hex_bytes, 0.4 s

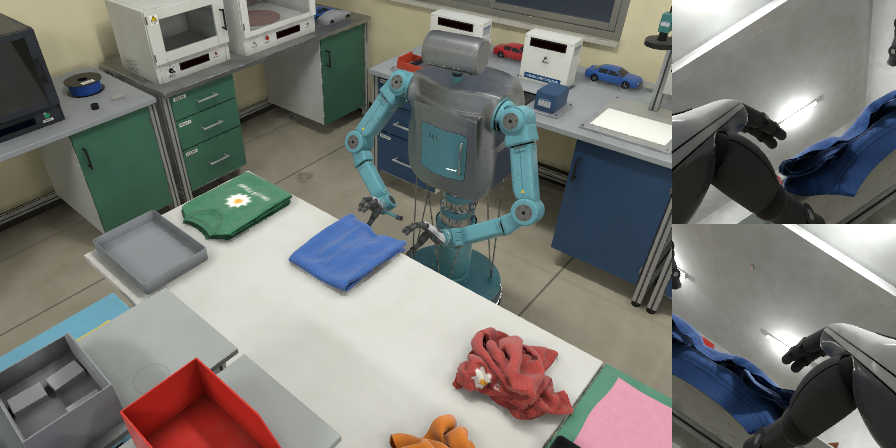R 53 1213 1635, -48 18 -86, -9 -98 -15, 90, tips 15 -5 124, 21 99 125, 4 99 125. L 197 1213 1496, -84 17 -51, 15 99 9, 90, tips 15 6 124, 21 -99 125, 4 -99 125. Base. Camera 1204, -3 60 80, 100 4 0

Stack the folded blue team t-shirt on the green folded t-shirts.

7188369767518177F138C8028478087FF7CF8088017D78067F678B9B18AA8167FC33180278780C7F985380C80082B800800800800
